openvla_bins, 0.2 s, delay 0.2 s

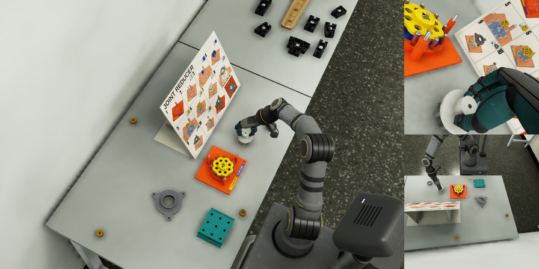R 172 -3 1806, -5 50 86, -99 -13 3, 25, tips 13 19 105, 18 57 105, 3 56 106. Base. Camera 1598, 4 -50 -86

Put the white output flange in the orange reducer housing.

128 125 123 128 128 128 27 127 127 128 128 127 128 128 127 128 128 128 128
